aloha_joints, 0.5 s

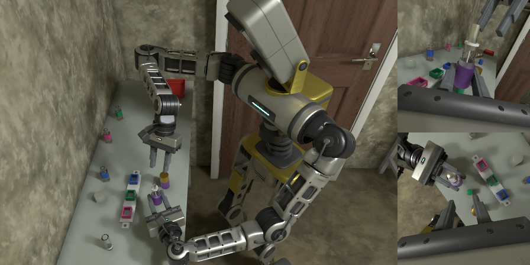R joints 96 45 -89 121 -100 78 49, 426 -103 187, 33 18 -93, 50 -87 0, 36. L joints 37 4 -27 58 -72 83 -89, 470 -65 99, -22 -98 0, -98 22 1, 30. Torso joints 468. Base. Camera 688 492 969, -41 -58 -71, -82 58 -1
[0.645, 0.063, -0.464, 1.012, -1.254, 1.440, -1.551, 0.28, 1.675, 0.777, -1.549, 2.119, -1.745, 1.356, 0.851, 0.33, 0.468, 0.000, 0.000, 0.000]

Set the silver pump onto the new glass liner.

[0.645, 0.063, -0.464, 1.014, -1.254, 1.440, -1.550, 0.00, 1.625, 0.680, -1.561, 2.073, -1.976, 1.260, 0.996, 0.33, 0.468, 0.000, 0.000, 0.000]
